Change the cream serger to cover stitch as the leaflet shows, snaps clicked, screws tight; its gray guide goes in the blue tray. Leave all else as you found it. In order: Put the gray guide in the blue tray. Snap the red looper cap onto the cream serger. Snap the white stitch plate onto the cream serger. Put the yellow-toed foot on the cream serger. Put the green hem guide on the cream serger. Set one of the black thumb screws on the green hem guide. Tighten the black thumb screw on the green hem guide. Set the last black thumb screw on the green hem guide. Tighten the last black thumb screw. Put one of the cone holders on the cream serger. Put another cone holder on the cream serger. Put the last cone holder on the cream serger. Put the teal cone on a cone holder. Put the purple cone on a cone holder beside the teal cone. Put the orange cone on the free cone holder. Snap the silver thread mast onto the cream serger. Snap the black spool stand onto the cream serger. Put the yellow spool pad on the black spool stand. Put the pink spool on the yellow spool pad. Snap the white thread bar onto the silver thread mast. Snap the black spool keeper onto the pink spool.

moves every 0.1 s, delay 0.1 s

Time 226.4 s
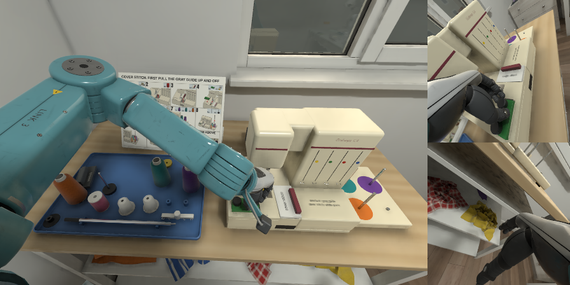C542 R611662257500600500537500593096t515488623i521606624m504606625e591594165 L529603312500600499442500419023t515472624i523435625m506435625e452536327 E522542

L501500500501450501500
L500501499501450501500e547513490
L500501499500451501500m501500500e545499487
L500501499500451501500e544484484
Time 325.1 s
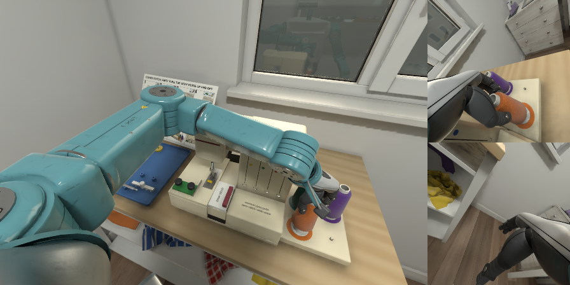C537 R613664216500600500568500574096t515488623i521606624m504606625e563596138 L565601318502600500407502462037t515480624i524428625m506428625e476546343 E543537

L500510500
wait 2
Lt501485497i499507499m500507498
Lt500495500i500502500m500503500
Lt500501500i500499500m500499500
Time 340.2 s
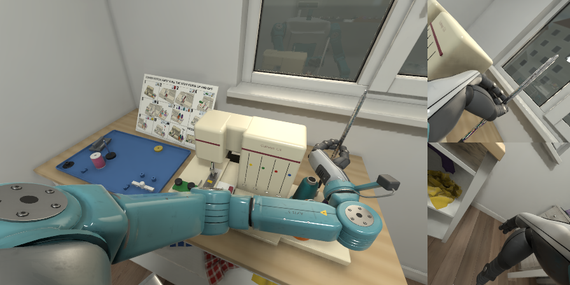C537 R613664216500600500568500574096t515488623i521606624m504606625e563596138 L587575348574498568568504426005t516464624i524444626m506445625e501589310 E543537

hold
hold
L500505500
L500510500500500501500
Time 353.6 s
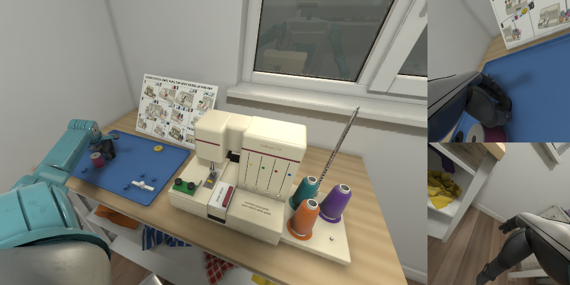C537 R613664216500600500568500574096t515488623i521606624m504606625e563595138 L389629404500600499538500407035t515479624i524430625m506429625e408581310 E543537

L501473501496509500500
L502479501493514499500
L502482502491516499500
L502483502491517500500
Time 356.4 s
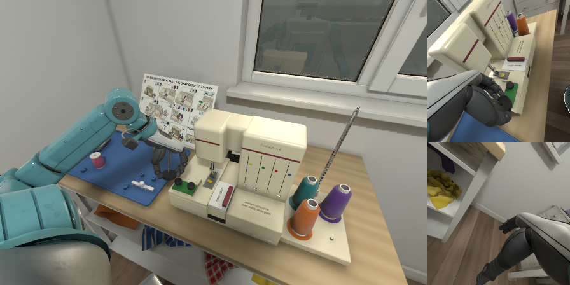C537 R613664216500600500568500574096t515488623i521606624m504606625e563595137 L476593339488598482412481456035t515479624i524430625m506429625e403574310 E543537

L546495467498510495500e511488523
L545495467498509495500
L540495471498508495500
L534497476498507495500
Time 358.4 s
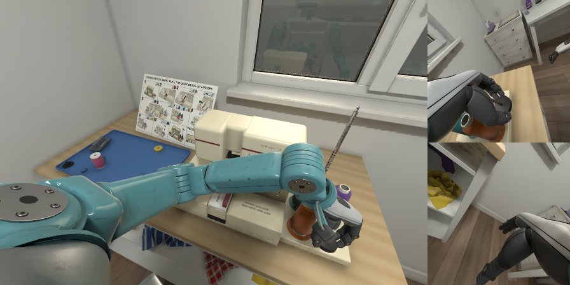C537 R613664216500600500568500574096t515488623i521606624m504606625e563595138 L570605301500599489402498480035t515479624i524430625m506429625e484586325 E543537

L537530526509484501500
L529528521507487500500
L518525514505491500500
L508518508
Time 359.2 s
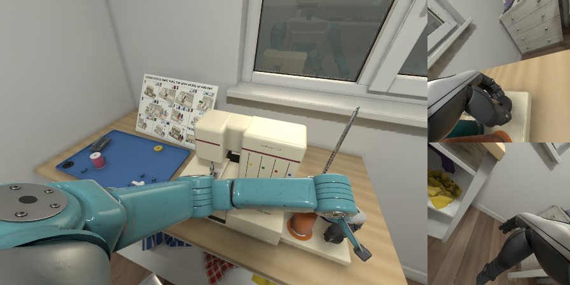C537 R613664216500600500568500574096t515488623i521606624m504606625e563595138 L584618311499600500408499462035t515479624i524430625m506429625e492587319 E543537

L500504500501499500500
L500508499
L500510499
L500508499
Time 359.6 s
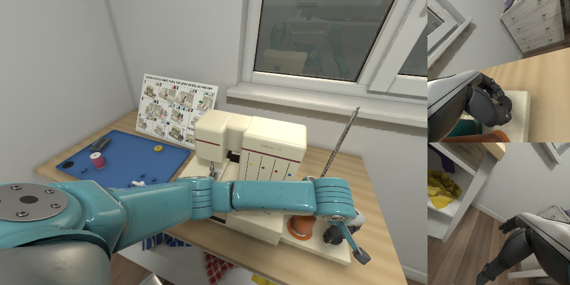C537 R613664216500600500568500574096t515488623i521606624m504606625e563595138 L584621311499600500408500461035t515479624i524430625m506429625e492588318 E543537

L500504500
L500501500
hold
Lt502489498i500505499m499506498
Lt501492499i500504500m499505499
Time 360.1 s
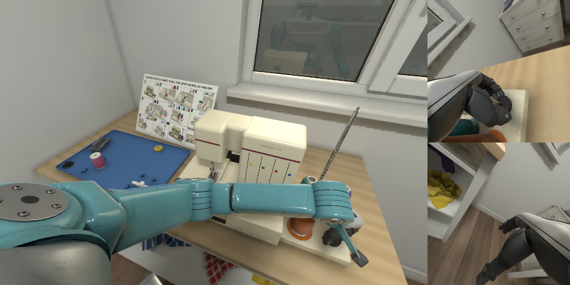C537 R613664216500600500568500574096t515488623i521606624m504606625e563595138 L584622311500600500408500461035t515479624i524430625m506429625e492589318 E543537

Lt500497500i500501500m500502500
Lt499500500i499500500m501499500
Lt500501500i499499500m501498500
Lt500502500i500498500m500498500
Lt500502500i500497500m500497500
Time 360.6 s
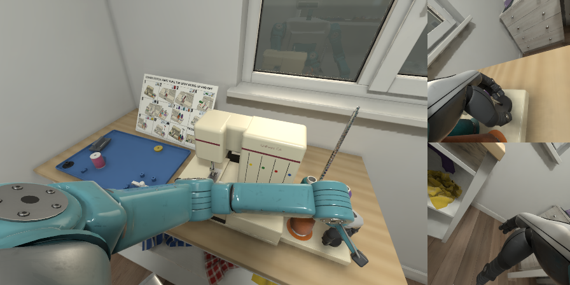C537 R613664216500600500568500574096t515488623i521606624m504606625e563595138 L584622311500600500408500461038t515481624i524429626m507427626e492589318 E543537

Lt500505500i500493500m500495500
Lt500503500
Li500496500
hold
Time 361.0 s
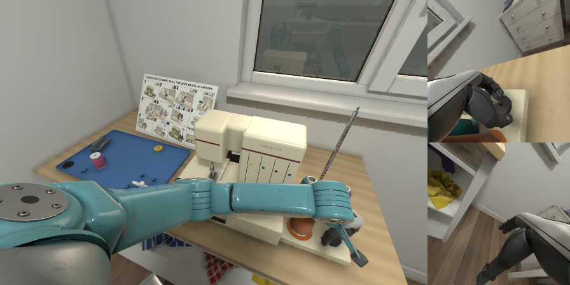C537 R613664216500600500568500574096t515488623i521606624m504606625e563595138 L584622311499600500408500461048t515485624i524422626m507422626e492589318 E543537

L500499500
L499493501
L499488502
L500491502
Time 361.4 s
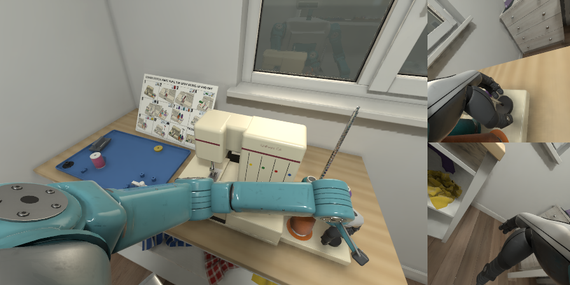C537 R613664216500600500568500574096t515488623i521606624m504606625e563595138 L584620311500600501408500461048t515485624i524422626m507422626e492588318 E543537

hold
hold
Lt501496500i500504500m500503500
Lt501491500i500509500m500509500
Lt500487500i500513500m500513500
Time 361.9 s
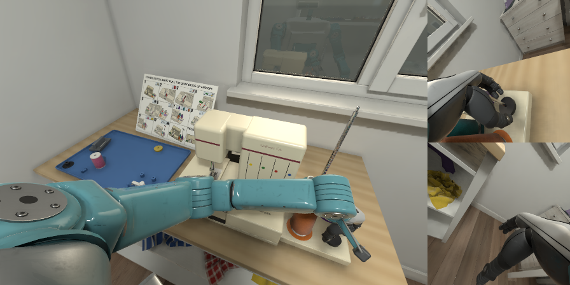C537 R613664216500600500568500574096t515488623i521606624m504606625e563595138 L584619311499600500408500461045t515483624i524424626m507423626e492587318 E543537

Lt500498500i500502500m500502500
Lt500495499i500504499m500502499
Lt500499500i500503500m500503500
L500500500500500499500t500496500i500505500
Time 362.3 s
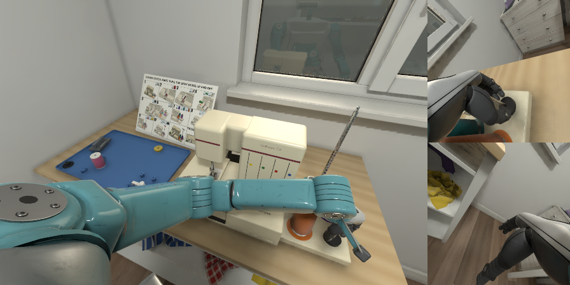C537 R613664216500600500568500574096t515488623i521606624m504606625e563595138 L584619311499600500408500461029t515475624i524432625m507430625e492587318 E543537

Lt500497500i500503500m500504500
Lt500499500i500502499
Lt500495499i499503499m500503499
Lt500501500i500501500m500501500
Lt500497499i500502500m500502499
Lt500494499i500503500m500503499
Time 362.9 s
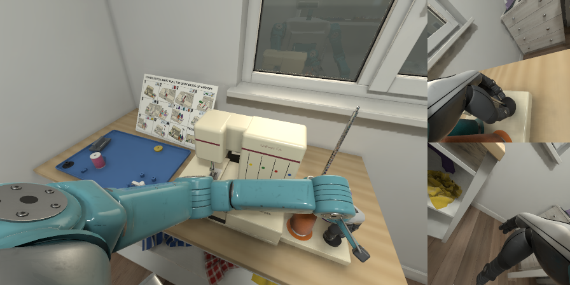C537 R613664216500600500568500574096t515488623i521606624m504606625e563595138 L584619311500600500408501461019t515471624i524437625m507436625e492588318 E543537

Lt500500501i500499500m500499500
hold
Lt500503501
L500502500
L500505500i500499500
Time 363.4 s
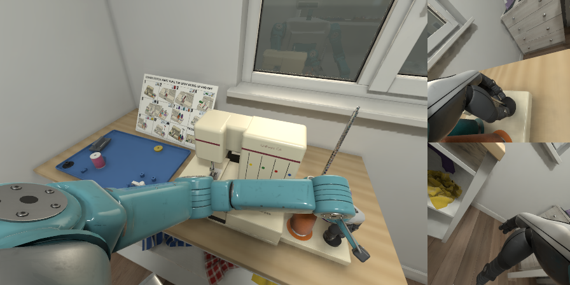C537 R613664216500600500568500574096t515488623i521606624m504606625e563595138 L584619311500600500408500461019t515470625i524437625m507436625e492588318 E543537

L500507500
L499506500
L499506500
Lt500501500
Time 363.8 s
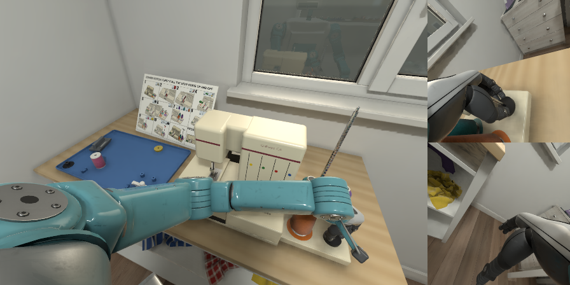C537 R613664216500600500568500574096t515488623i521606624m504606625e563595138 L584620311501600500408501461019t515470624i524436625m507436625e492588318 E543537

hold
hold
L499492500t500508500i500493500m500494500
L499478500t500516500i500486500m500488500
L501464500t500516500i500485500m500487500
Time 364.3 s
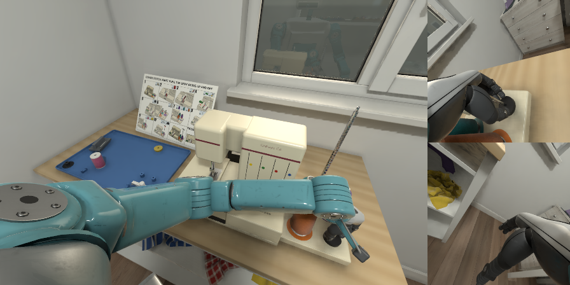C537 R613664216500600500568500574096t515488623i521606624m504606625e563595137 L583616311500600500408500461031t515476624i524430625m507430625e492587319 E543537

L501459500t500509500i500491500
L500458500i500497500e511479508
L499457501
L497455505500499501500t500499500i500501500
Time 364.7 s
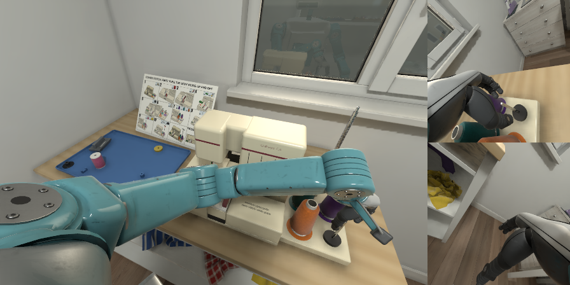C537 R613664216500600500568500574096t515488623i521606624m504606625e563596138 L583598311501600501408501461049t515486624i524421625m507422625e497579322 E543537

L495452508501497501500e509465516
L494448511501496501500e505452522
L493446513501496501500e503448520
L492445513501496501500e502451514
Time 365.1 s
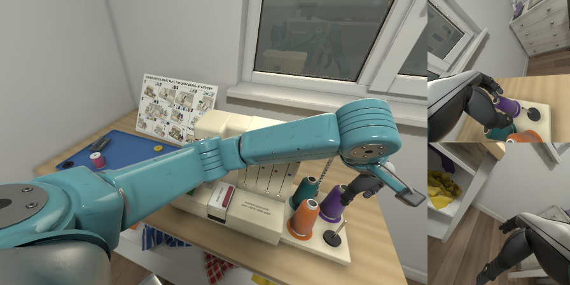C537 R613664216500600500568500574096t515488623i521606624m504606625e563595137 L581579315499600502410500457048t515485624i524422625m507422625e499567327 E543537

L490446515501495502500e502459509
L484450519501493501500e497466508
L476457523501491501500e485465513
L467464527500489500500e471462518
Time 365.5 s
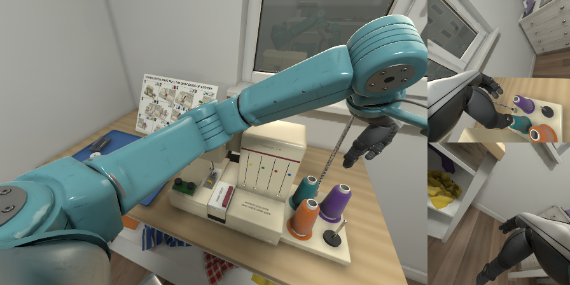C537 R613664216500600500568500574096t515488623i521606624m504606625e563595138 L574555324498600503415500448048t515485624i524422625m507422625e497545334 E543537

L461472530499487500500e459465520
L457481532499486499500e453469518
L455487532499486499500e451478515
L454491532498486499500e453486511
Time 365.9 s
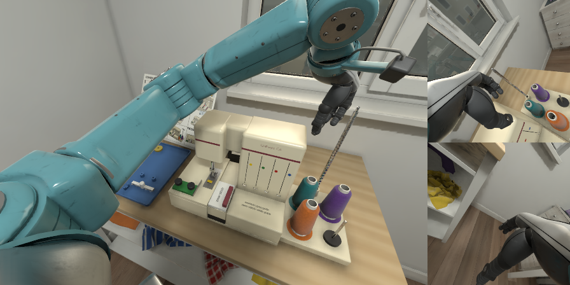C537 R613664216500600500568500574096t515488623i521606624m504606625e563595137 L556546337499600502427500432048t515485624i524422625m507422625e478532342 E543537

L453494533498486499500e456495508
L453497533499486499500e456502506
L453500532499486499500e459503503
L453502532499486499500
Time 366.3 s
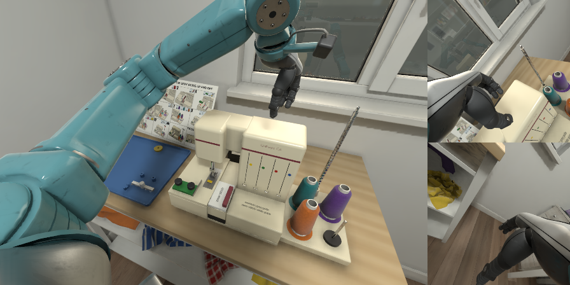C537 R613664216500600500568500574096t515488623i521606624m504606625e563595137 L539545349501600500441500420048t515485624i524422625m507422625e463531344 E543537

L452503532499486499500
L452505531499486499500
L452506531499486498500
L453507531499486498500
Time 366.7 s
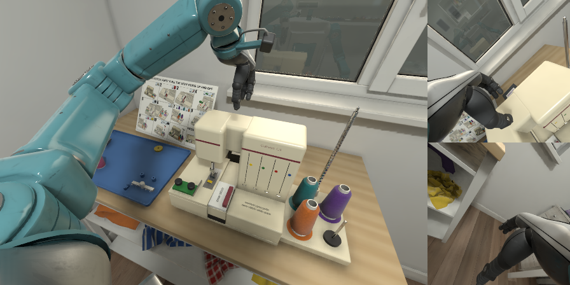C537 R613664216500600500568500574096t515488623i521606624m504606625e563595138 L518546362503600499458500409048t515485624i524422625m507422625e445534344 E543537

L453509531500486499500
L453511531500485499500
L453513531500485498500
L454515530500484498500
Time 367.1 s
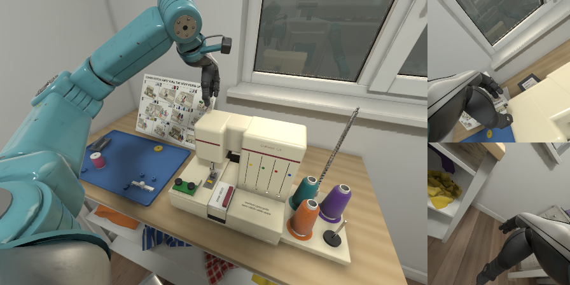C537 R613664216500600500568500574096t515488623i521606624m504606625e563595138 L498551376506600499479500402048t515485624i524422625m507422625e429538339 E543537

L454518529500484499500
L456521529500484500500
L457523529500483500500
L458526528501483500500
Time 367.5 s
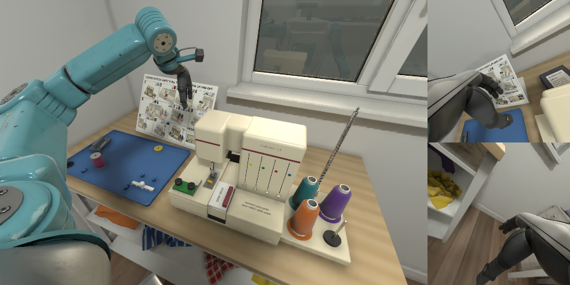C537 R613664216500600500568500574096t515488623i521606624m504606625e563595138 L477560390508600500506500400048t515485624i524422625m507422625e415540332 E543537

L459529527501483500500
L461533525500482500500
L464536524500482500500
L467539523501482501500
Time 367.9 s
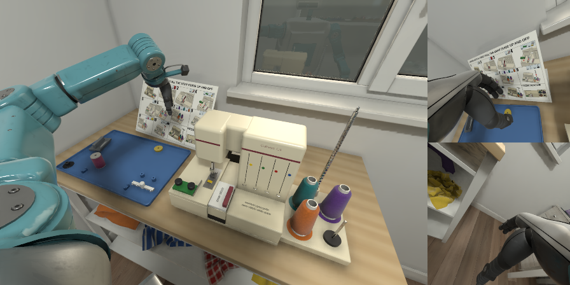C537 R613664216500600500568500574096t515488623i521606624m504606625e563595138 L460574401508600502531500405048t515485624i524422625m507422625e410541328 E543537

L469541522500482501500
L472544520500482502500
L474547519500482502500
L477550517499483502500
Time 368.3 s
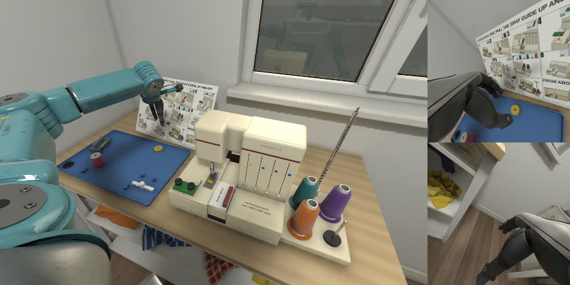C537 R613664216500600500568500574096t515488623i521606624m504606625e563595138 L447592410505600503555500417048t515485624i524422625m507422625e412544330 E543537

L480551515499483502500
L484551513498483502500e523515513
L487549511498485502500
L492540509499488502500
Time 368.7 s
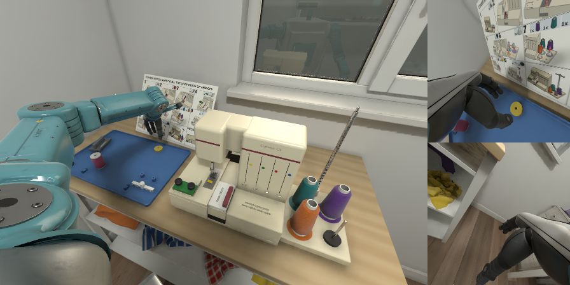C537 R613664216500600500568500574096t515488623i521606624m504606625e563596138 L440611415502600501572499431048t515485624i524422625m507422625e419549334 E543537

L495531505499491502500
L498516502
hold
L500500500
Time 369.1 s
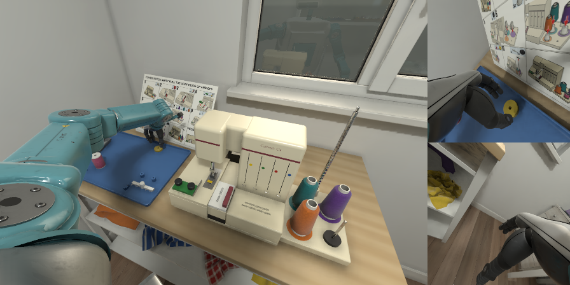C537 R613664216500600500568500574096t515488623i521606624m504606625e563596138 L438622417500600500579500439048t515485624i524422625m507422625e427555337 E543537

hold
L501501500
L502508500
L503515500
L503517500
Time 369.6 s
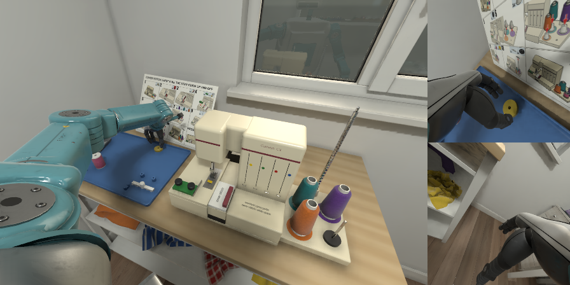C537 R613664216500600500568500574096t515488623i521606624m504606625e563596138 L438624417500600500579500438048t515485624i524422625m507422625e427556337 E543537

L501515500
L501509500
hold
hold
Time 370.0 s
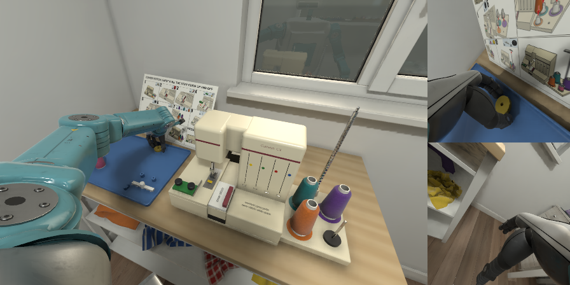C537 R613664216500600500568500574096t515488623i521606624m504606625e563596138 L439629417500600500579500438048t515485624i524422625m507422625e430558338 E543537

Lt500497500i500503500m500502500
Lt500495500i500505500m500504500
hold
Li500505500m500504500
Lt500496500i500504500m500504500
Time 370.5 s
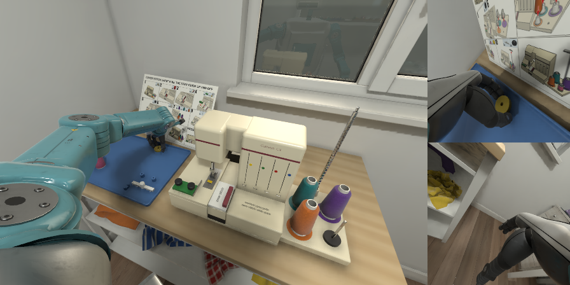C537 R613664216500600500568500574096t515488623i521606624m504606625e563596138 L439629417500600500579500438040t515481624i524427625m507426625e430558338 E543537

Li500504500m500504500
Lt500496500i500505500m500504500
Lt500496500m500504500
Lt500496500i500505500m500504500
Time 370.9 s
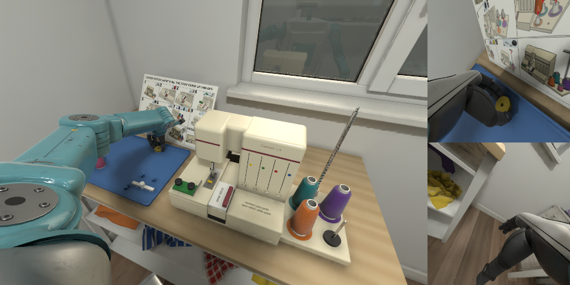C537 R613664216500600500568500574096t515488623i521606624m504606625e563596138 L439629417500600500579500438034t515479624i524431625m507430625e430558338 E543537

Lt500499500i500501500m500499500
Lt500495499i500502499m500501499
Lt501490498i499503499m500503499
hold
Li499504499m500504499
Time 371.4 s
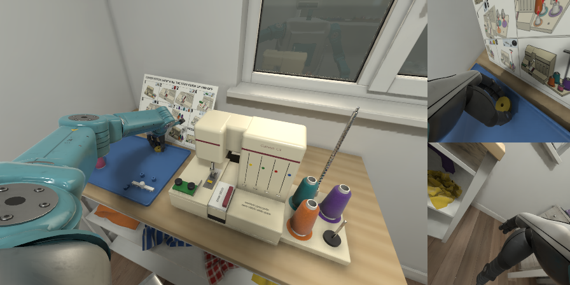C537 R613664216500600500568500574096t515488623i521606624m504606625e563596138 L439629417500600500579500438032t515478624i524432625m507431625e430558338 E543537

hold
Li500505499
hold
L499499500
L500488499
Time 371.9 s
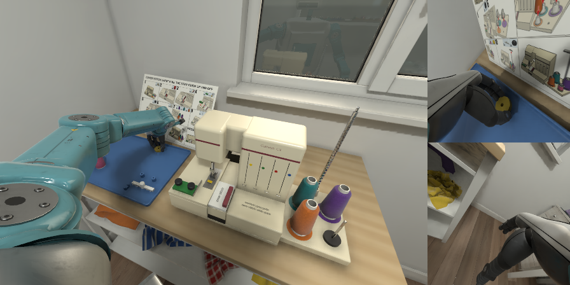C537 R613664216500600500568500574096t515488623i521606624m504606625e563596138 L439629417500600500579500438032t515478624i524432625m507431625e429558338 E543537

L501474498500502500500t500492499i499503499
L504460495501508500500t500494499m500503499
L507452491501513501500
L508448488501516501500t500493499
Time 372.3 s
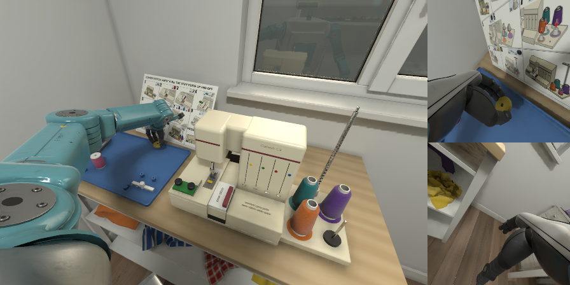C537 R613664216500600500568500574096t515488623i521606624m504606625e563596138 L440617415500600501574501433032t515478624i524432625m507431625e421551335 E543537

L509447488501517500500t500492499
L510447488501518500500t501491499
L510448487500518500500i499504499m499504499
L513449485500518500500
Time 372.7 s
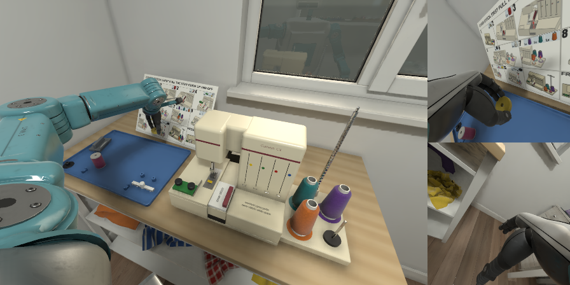C537 R613664216500600500568500574096t515488623i521606624m504606625e563596138 L444594410500600503554503416032t515478624i524432625m507431625e411543329 E543537

L518451483501518499500
L524456480501519499500t500491498m500504499
L529460477500519500500
L533465475500518500500
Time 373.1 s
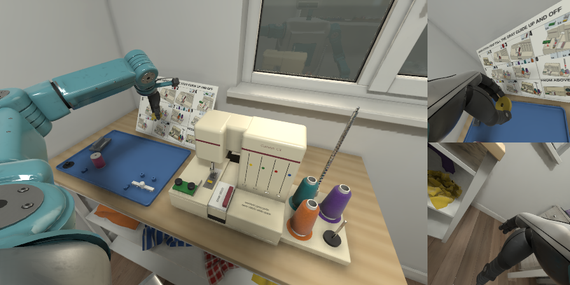C537 R613664216500600500568500574096t515488623i521606624m504606625e563596138 L451576404501600505533504406032t515478624i523432625m506431625e408540326 E543537

L537469474500517499500
L539474473499517499500
L541477472499516500500
L543480471499516500500
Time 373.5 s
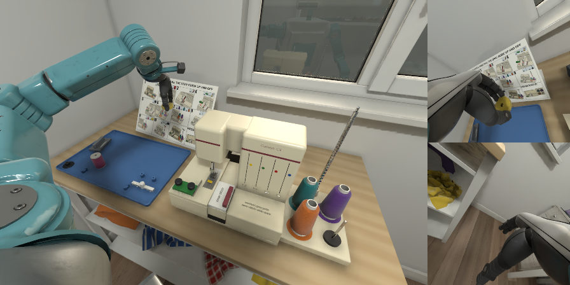C537 R613664216500600500568500574096t515488623i521606624m504606625e563596138 L468562391503600504505504400031t515478624i523432625m506431625e410540328 E543537

Re500500499 L544482471499515500500e517498513
L544484471500515499500
L544485470500514499500t500494499i500503500m500503500
L544488470499514500500
